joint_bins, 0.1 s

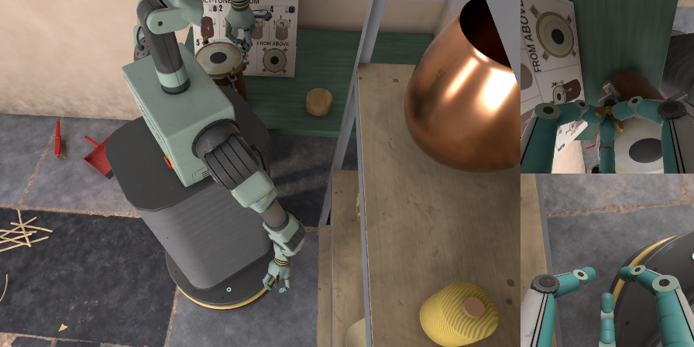R joints 17 19 -109 38 -134 46 117, 87 -314 333, -34 -25 -91, -28 95 -15, 36, tips 0 -26 146, 22 13 147, -22 13 147. L joints 123 64 -117 127 -109 101 -72, 373 314 991, 0 0 -100, -15 -99 0, 10, tips 0 16 131, 8 -8 129, -10 -6 129. Torso joints 338. Base. Camera -121 -647 1839, 25 47 -85, 84 -53 -4

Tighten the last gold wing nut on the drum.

128 128 128 128 128 128 128 64 128 128 128 128 128 128 128 128 128 130 127 126 128 129 126 84 0 128 128 128 128 128 128 128 128 128 128 128 128 128
